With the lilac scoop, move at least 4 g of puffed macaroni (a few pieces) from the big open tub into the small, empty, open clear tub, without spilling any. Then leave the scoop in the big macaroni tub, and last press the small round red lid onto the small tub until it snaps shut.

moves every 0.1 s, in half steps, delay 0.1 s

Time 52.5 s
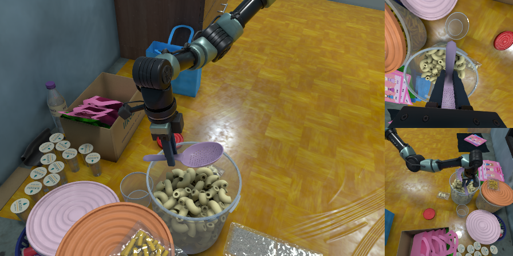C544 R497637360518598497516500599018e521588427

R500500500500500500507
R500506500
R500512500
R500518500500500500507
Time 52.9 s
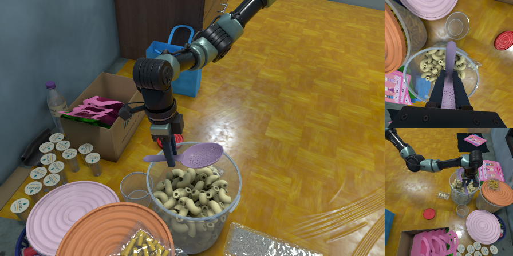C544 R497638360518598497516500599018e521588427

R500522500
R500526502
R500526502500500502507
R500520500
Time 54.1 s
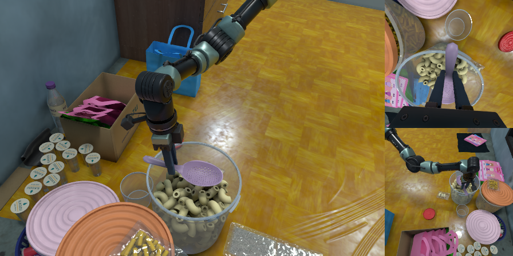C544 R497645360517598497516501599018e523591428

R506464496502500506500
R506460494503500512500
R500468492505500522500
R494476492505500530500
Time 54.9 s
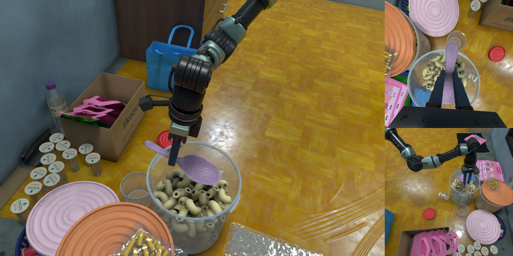C544 R496632358484599503516500599018e524591426

R490478492506500534500
R492480492505500532500
R496488496503500520500
hold
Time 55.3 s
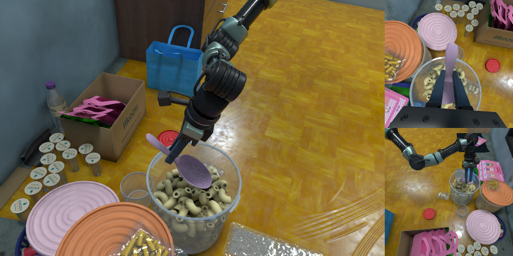C544 R495628356460592507516500599018e525590424

hold
hold
R494496500501498514500
R490492500505498530500
R488494499506500534500
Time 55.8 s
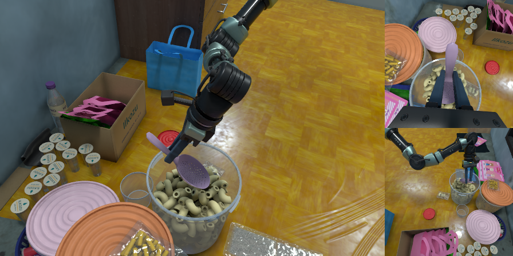C544 R494628356458591507516500599018e525590424

R488494499506500534500
R488494501504500536500
R490496502504500534500
R490498502506500534500
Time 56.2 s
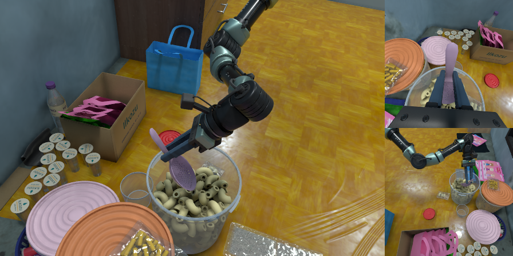C544 R491626356433573511516500599018e527591423

R490500502506500534500
R492506502504500534500
R494510502505500532500
R498518502505500528500
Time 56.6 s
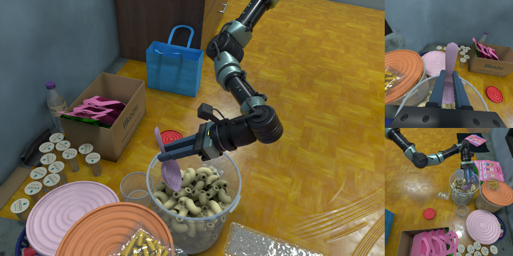C544 R489626356416553514516500599018e529592422

R502526500503500520500
R504534498501500512500
R508538498502498508500
R512538499502498506500
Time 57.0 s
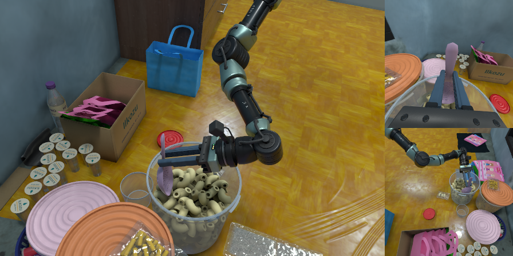C544 R489632356409538515516500599018e533594419

R512534499500500504500
R518526497500500502500
R522518497
R524514497
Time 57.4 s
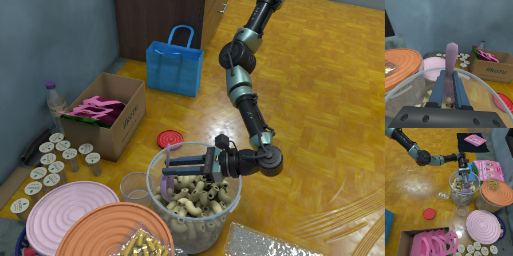C544 R492639356407533515516500599018e538595417

R524512497
R526510495498500494500
R526510495498500490500
R526508495499500488500
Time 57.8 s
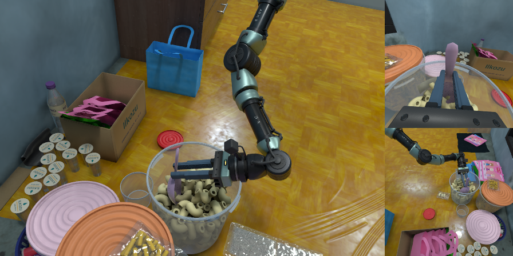C544 R498641355407534515516500599018e541595415

R526508495497500484500
R518508495495500480500
R508510498495500474500
R500514502495500468500
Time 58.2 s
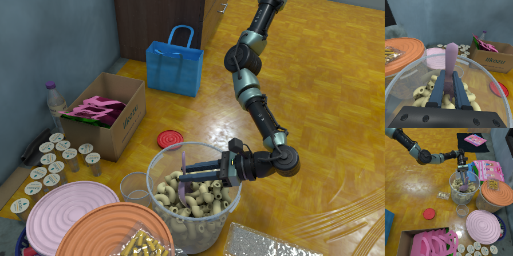C544 R502643354411543514515500599018e541596416

R494516502496500466500
R492516500496500466500
R494514500494500464500
R494514500494500464500
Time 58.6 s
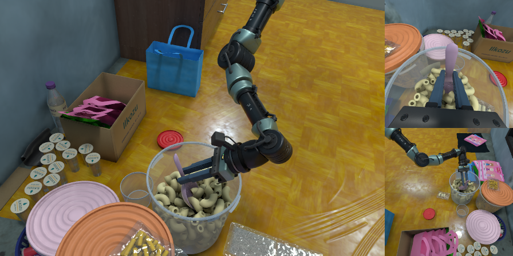C544 R502646354426566512516499599018e537597421

R494516500494500464500
R496514500494502464500
R498512500494502464500
R498508500494500464500
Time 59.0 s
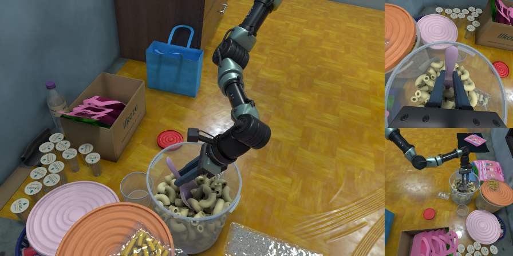C544 R500649355446584509516499599018e533597424

R500506500494500464500
R502502500492500464500
R500498500494500466500
R500490500496502466500
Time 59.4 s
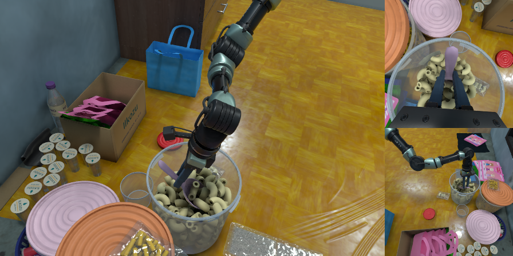C544 R500651354471596505515500599018e530596426

R498482500496502466500
R494470502495500468500
R490460504495498470500
R486452503495498472500
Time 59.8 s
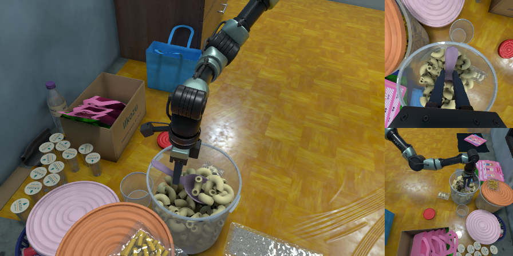C544 R500647355497600501516500599018e526591425

R482448503497500478500
R478444503497502484500
R476444503499500488500
R478454503498500490500
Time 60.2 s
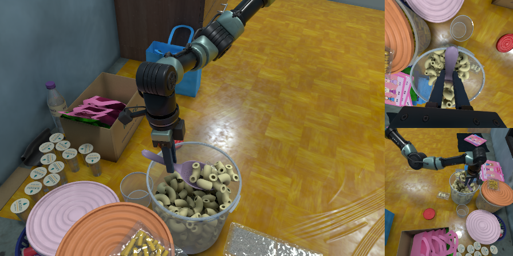C544 R496635355515599498516500599018e520585423

R486468503498500492500
R494484502
R498494500
hold
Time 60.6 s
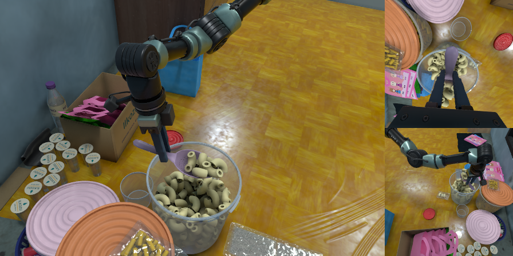C544 R493627356520598497516500599018e517580422

hold
hold
hold
R498500506500504500490
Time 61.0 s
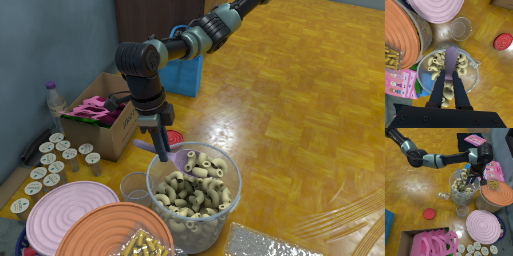C544 R492627356520598497516500599018e517579422

R495500512498510500500
R493500520496518500500
R491498526494524500500
R489498532494528500500
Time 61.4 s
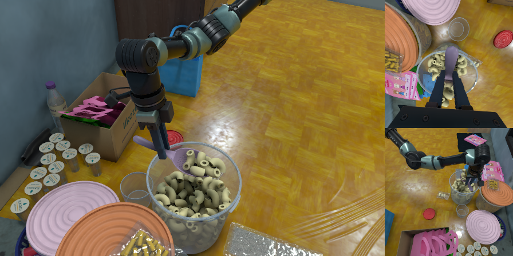C544 R492627358520598494523502597018e517582425

R486498533494530498500
R486498535492530498500
R486498535492530500500
R486498533494530500500
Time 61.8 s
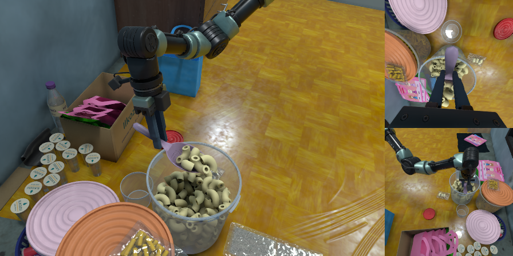C544 R489627366518597484545507589018e519590434

R486498533494530498500
R486498533494530498500
R489500530494526500500
R491500522496518500500
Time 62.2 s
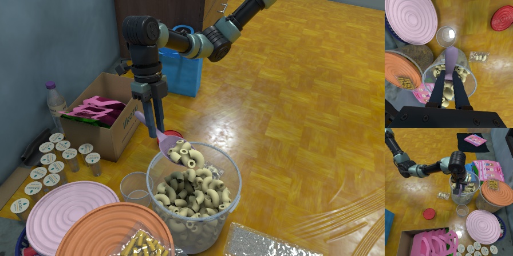C544 R486626372514596476562511578018e523596441

R495500514498512500500
R498500506
hold
hold
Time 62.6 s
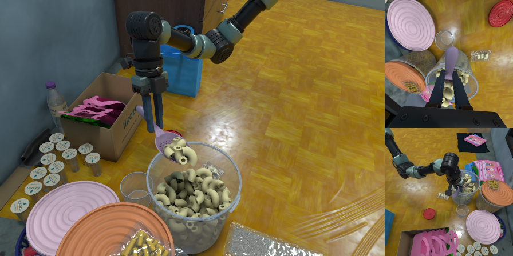C544 R484626377510595471572513568018e525599443

hold
R504500498504500502500
R508504496508502504500
R514508493516502509500
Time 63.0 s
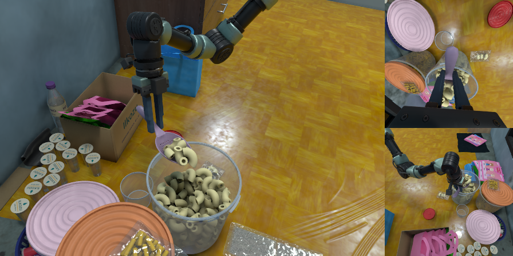C544 R485626376509596473572512569018e525599443

R519510489524502511500
R521508487525502513500e491484480
R523510485525502513500e479476487
R523510487526502511500e470470489
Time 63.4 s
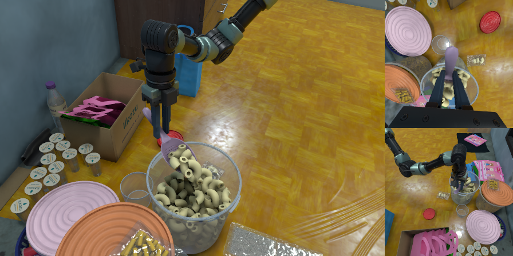C544 R489628374500600490572507569018e524597439

R521510489524502511500e469466487
R514506493518502509500e477472487
R508504496512502505500e486480489
R506502498506500502500e492490494
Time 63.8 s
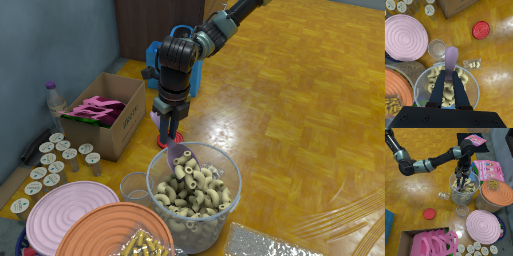C544 R493630372492599507573501568018e518590436

R502500498
hold
hold
R502500498502500502500
R504502496506500506500
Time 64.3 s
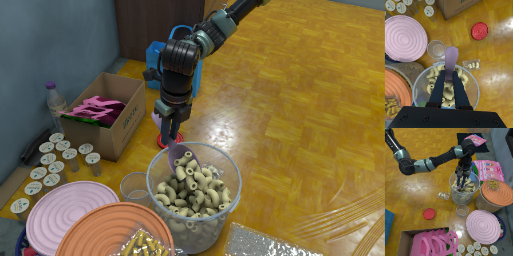C544 R493630371492599508573500568018e517589436

R506504492512500509500e493484484
R506506490514502511500e489476479
R506504490513500513500e493478478
R508504490511500513500e495480478
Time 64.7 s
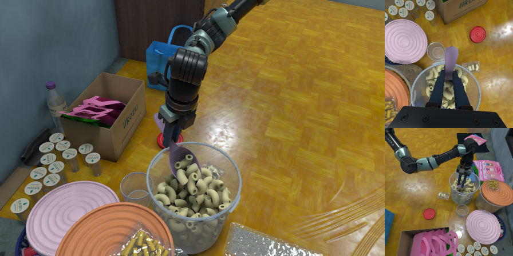C544 R494631370485598516573500568018e516586432

R508504492510500510500e497484480
R504502496508500506500e499488484
R502500498
hold
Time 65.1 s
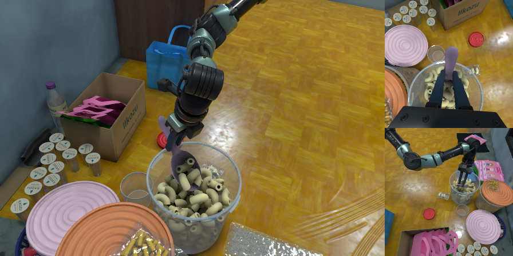C544 R496632368478595524573500568018e516582428

hold
hold
hold
R498500500496500498500
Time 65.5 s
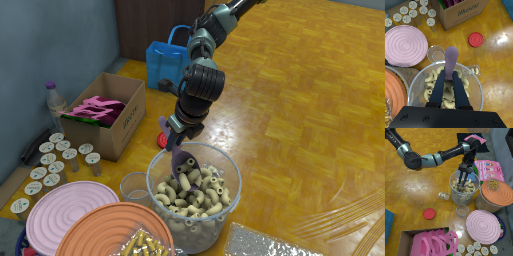C544 R496632368478594524573500568018e516582427

R494498500490498496500e487496519
R490496504484496491500e478494537
R486492505479494487500e476496551
R484492505475492483500e477498559
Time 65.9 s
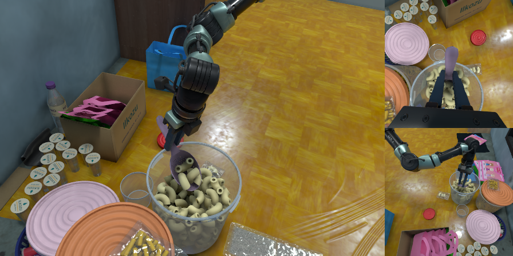C544 R495632369481597517572502569018e513582432

R484490505473492483500e485506559
R484490505471492483500
R484490505471492483500
R484488505471492483500
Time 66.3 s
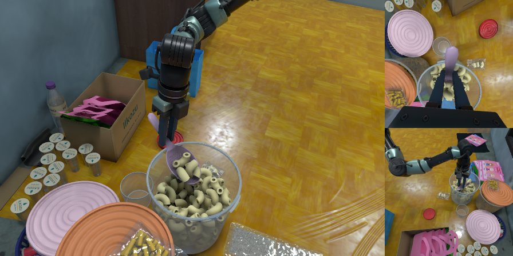C544 R491630370493600495568508573018e510583445

R484488505473494483500
R484488505475494485500
R486490505475494487500
R490492504480496489500
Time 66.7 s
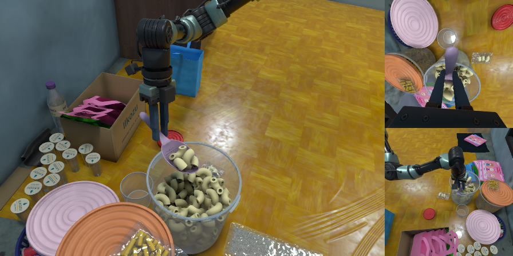C544 R488627371507596474566515574018e512587454

R494494502488496491500
hold
R498500500
hold
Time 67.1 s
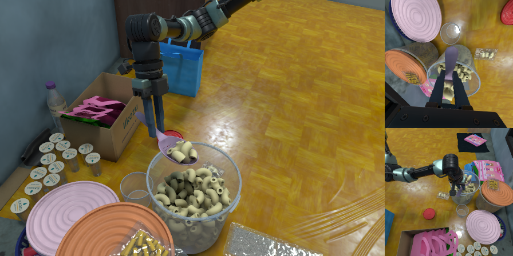C544 R486626372514592464565519574018e513589457

hold
hold
R490500504
R476500509500500502500
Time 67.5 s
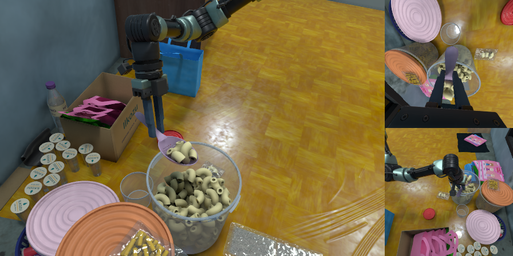C544 R486626371513593465565519574018e513589457

R457498514
R441498517500498504500
R431498521502498506500
R425498523502498506500
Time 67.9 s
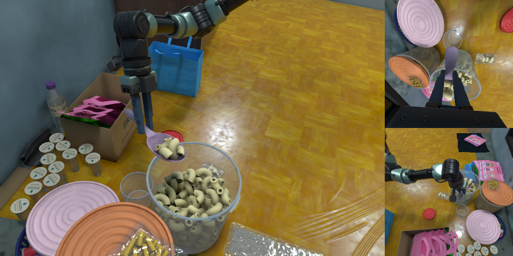C544 R477625374512593465564520574018e510586457

R421498522
R421498524500498506500
R423498524
R425502523502500506500
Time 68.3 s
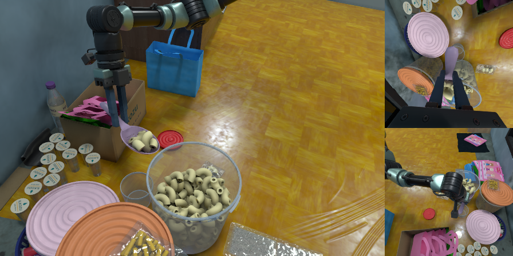C544 R460625380510593466562521576018e505578455

R437514517502500508500
R453530514500498508500
R472550509498498506500
R486562505498500508500
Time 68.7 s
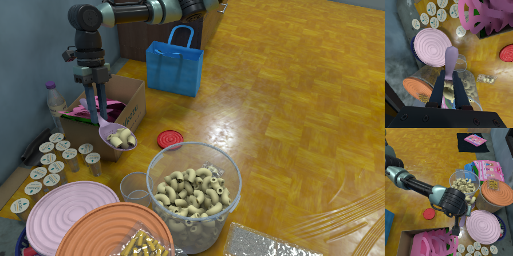C544 R446629384506594466560524576018e503572450

R496572502496502508500
R500576500496500506500
R500572500496500506500
R500560500498500506500
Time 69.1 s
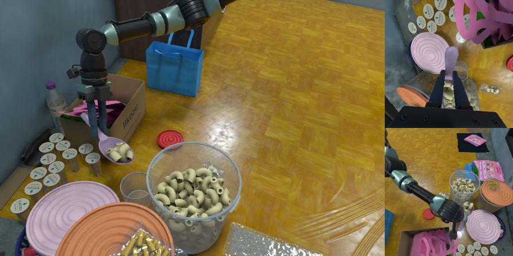C544 R444644384502593463559529576018e505577449

R500544500498502506500
R500528500
R500514500
hold
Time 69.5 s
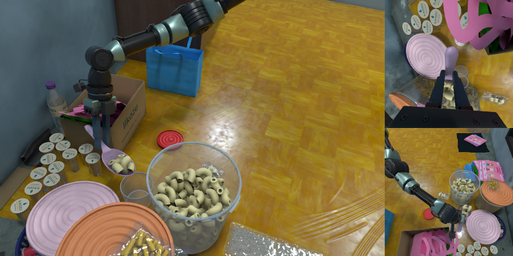C544 R444654384498592462558532575018e508581448

R500500500
hold
R500500500500498500500
R500500498500496504500e498498508
R498502494498494508500
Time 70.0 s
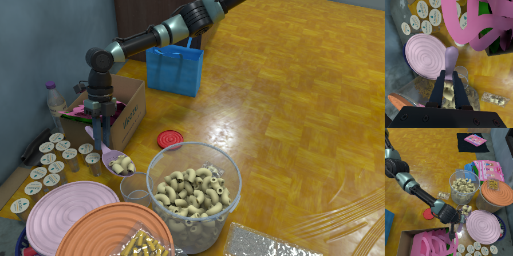C544 R444655384498592462558532575018e508581448

R496506492497490514500
R499510488497486520500
R499510486497482524500
R497508486497482526500
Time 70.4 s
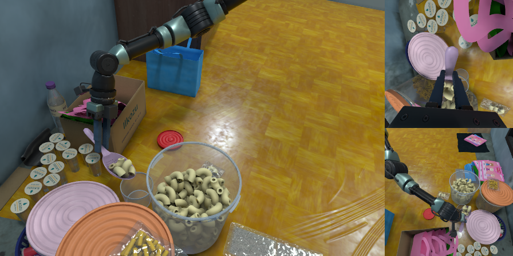C544 R444656383491591460548539579018e509584451

R497508486497482526500
R497508486497482524500
R499506486497482524500
R503502486497484526500
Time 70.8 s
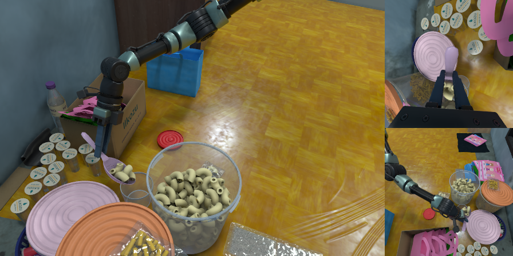C544 R443658379480588456528548583018e513589455

R507498488499486526500
R509494488501488526500
R509492488501488524500
R511492488501488524500
